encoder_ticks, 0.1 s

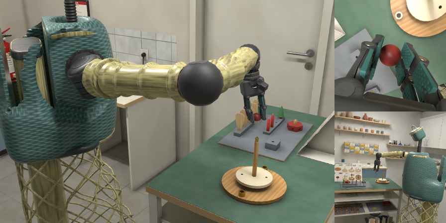R joints 118 67 63 119 87 85 -28, 653 -386 1087, 14 -14 -98, -97 20 -16, 32. Torso joints 718. Base. Camera -107 -1533 1667, 31 87 -39, 94 -34 -2
3390,2816,2763,3406,3039,3018,1732,32,718,0,0,2048

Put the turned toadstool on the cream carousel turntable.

3406,2877,2733,3468,2964,3036,1574,23,718,0,0,2048
